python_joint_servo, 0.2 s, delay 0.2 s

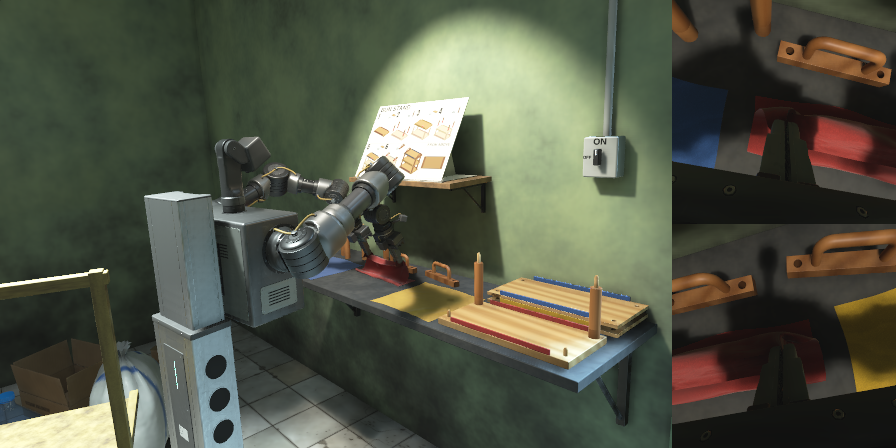R joints 115 0 -126 78 -58 5 -2, 680 -76 886, 45 -7 -89, -16 -99 0, 2. L joints 112 8 -121 75 -54 4 -29, 709 100 886, 45 -7 -89, -16 -99 0, 2. Torso joints 590. Base. Camera -683 -1139 1368, 69 70 -19, 70 -71 -6
right.servo_j([2.015, -0.005, -2.200, 1.360, -1.018, 0.088, -0.028])
right.gripper.move(0.002)
left.servo_j([1.948, 0.144, -2.110, 1.312, -0.950, 0.074, -0.504])
left.gripper.move(0.002)
torso.move(0.590)
base.move(0.000, 0.000, 0.000)

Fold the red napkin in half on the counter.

right.servo_j([2.023, 0.000, -2.194, 1.381, -1.024, 0.082, -0.017])
right.gripper.move(0.000)
left.servo_j([1.956, 0.150, -2.105, 1.331, -0.956, 0.067, -0.493])
left.gripper.move(0.000)
